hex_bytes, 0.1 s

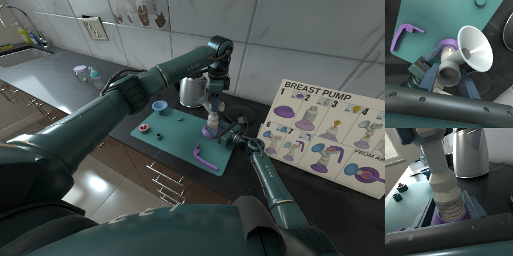R 92 474 481, -67 13 73, 74 1 67, 60. L 90 362 482, 3 100 0, 19 0 98, 43. Base. Head 19 46. Camera 528, 0 72 70, 100 0 0

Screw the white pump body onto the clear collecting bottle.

8008008008008008007527FD7FE7FC7EE7FC7CFB33800800800800800
